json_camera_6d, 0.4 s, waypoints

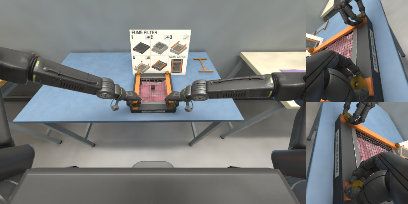R 105 23 584, 0 59 81, -84 -44 32, 10, tips 20 31 102, 21 49 103, 4 58 104, -8 34 48, -18 35 43. L -105 22 584, -1 58 81, -90 36 -27, 19, tips 15 -27 103, 19 -58 105, 2 -58 104, -8 -34 48, -18 -34 43. Base. Head 0 55. Camera 552, 0 -57 -82
{"right": {"position": [0.105, 0.023, 0.584], "rotation": [-0.539, 0.684, -0.492, -0.842, -0.436, 0.317], "gripper": 0.010, "thumb": [0.020, 0.031, 0.102], "index": [0.021, 0.049, 0.103], "middle": [0.004, 0.058, 0.104], "ring": [-0.008, 0.034, 0.048], "little": [-0.018, 0.035, 0.043]}, "left": {"position": [-0.105, 0.022, 0.584], "rotation": [0.446, 0.729, -0.520, -0.895, 0.358, -0.266], "gripper": 0.019, "thumb": [0.015, -0.027, 0.103], "index": [0.019, -0.058, 0.105], "middle": [0.002, -0.058, 0.104], "ring": [-0.008, -0.034, 0.048], "little": [-0.018, -0.034, 0.043]}, "base": [0.000, 0.000, 0.000], "head": [0.001, 0.960]}

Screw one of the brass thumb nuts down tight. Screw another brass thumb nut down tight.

{"right": {"position": [0.107, 0.017, 0.587], "rotation": [-0.722, 0.569, -0.395, -0.692, -0.590, 0.415], "gripper": 0.000, "thumb": [0.015, 0.049, 0.095], "index": [0.018, 0.041, 0.101], "middle": [0.005, 0.043, 0.099], "ring": [-0.009, 0.035, 0.047], "little": [-0.018, 0.035, 0.043]}, "left": {"position": [-0.105, 0.020, 0.585], "rotation": [0.163, 0.807, -0.568, -0.987, 0.130, -0.097], "gripper": 0.004, "thumb": [0.013, -0.053, 0.090], "index": [0.018, -0.039, 0.099], "middle": [0.004, -0.039, 0.097], "ring": [-0.008, -0.035, 0.048], "little": [-0.018, -0.034, 0.043]}, "base": [0.000, 0.000, 0.000], "head": [0.001, 0.960]}
